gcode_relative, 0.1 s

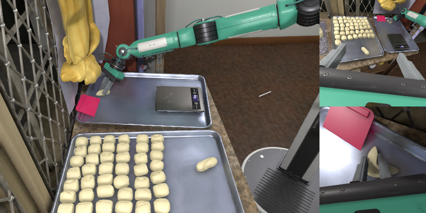R 601 -891 24, 62 -14 -77, -21 -98 1, 22. L 533 -3 404, 30 -87 -39, -94 -34 3, 110. Camera 1201 -83 764, -60 -47 -65, -63 78 2

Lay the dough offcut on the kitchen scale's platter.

T1 G91 G1 X-4.2 Y6.4 Z4.9 A0.2 B-0.2 C-2.2 S21.7
T2 G91 G1 X-0.4 Y-0.2 Z0.2
